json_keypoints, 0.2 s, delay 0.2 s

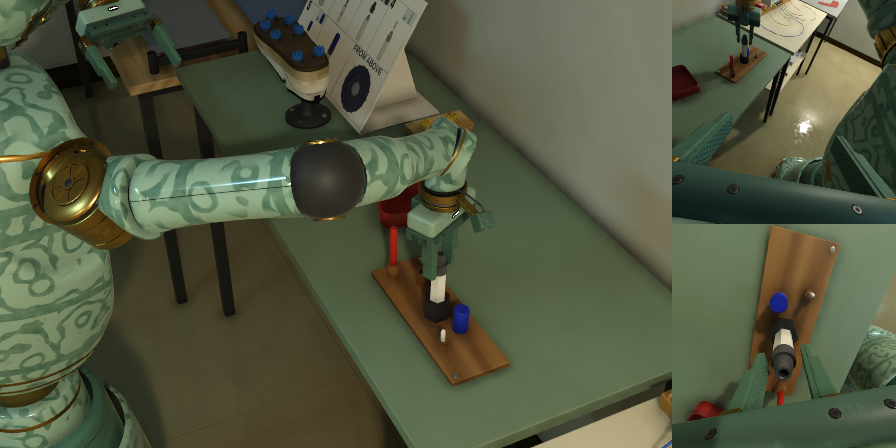R 516 -453 116, 0 0 -100, -99 -11 0, 37. L 353 51 325, -6 -83 -55, -100 4 5, 110. Camera -307 -1134 1027, 53 58 -62, 73 -69 -3
{"right": {"points": [516.0, -453.3, 236.1, 544.6, -450.2, 116.1, 487.9, -456.4, 116.0]}, "left": {"points": [360.2, 150.7, 391.0, 288.1, 53.3, 328.4, 417.8, 48.4, 321.5]}}

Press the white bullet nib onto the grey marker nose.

{"right": {"points": [512.9, -455.0, 267.5, 539.0, -449.0, 147.6, 489.2, -464.2, 147.4]}, "left": {"points": [360.1, 150.7, 391.0, 288.0, 53.2, 328.3, 417.7, 48.3, 321.6]}}
